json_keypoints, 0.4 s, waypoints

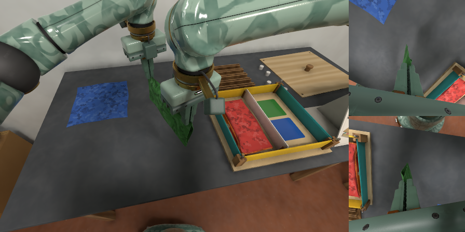R 384 -32 223, 0 0 -100, -52 85 0, 2. L 567 82 220, 0 0 -100, 52 -86 0, 3. Base. Head 0 52. Camera 162 0 517, 62 0 -79, 0 -100 0
{"right": {"points": [384.3, -31.8, 343.1, 389.5, -41.7, 223.1, 377.9, -22.7, 223.1]}, "left": {"points": [567.9, 81.4, 340.3, 573.3, 72.1, 220.3, 561.6, 91.4, 220.4]}, "base": [0.0, 0.0, 0.000], "head": [-0.001, 0.906]}

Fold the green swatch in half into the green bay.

{"right": {"points": [383.9, -32.1, 343.2, 389.0, -41.5, 223.2, 377.8, -23.3, 223.2]}, "left": {"points": [567.5, 81.1, 340.6, 573.7, 70.9, 220.6, 560.9, 92.1, 220.7]}, "base": [38.3, -77.3, -0.096]}
